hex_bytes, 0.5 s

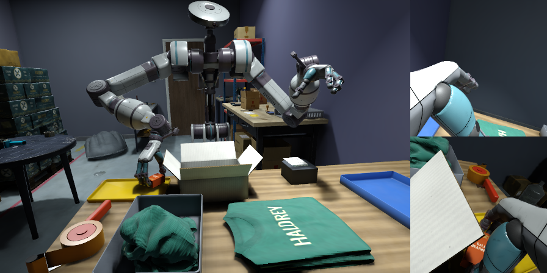R -234 426 905, 17 98 -12, -59 0 -81, 65, tips 21 14 153, 30 99 154, 6 100 154. L 403 61 854, -53 65 -55, -54 25 80, 119, tips 21 13 152, 30 -130 154, 6 -130 154. Base. Camera 473, -1 26 97, 100 3 0

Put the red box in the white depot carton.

8298182548D67BBAEA933800800800800800800800800800800800800800800800000800800800800800800800800800800800800
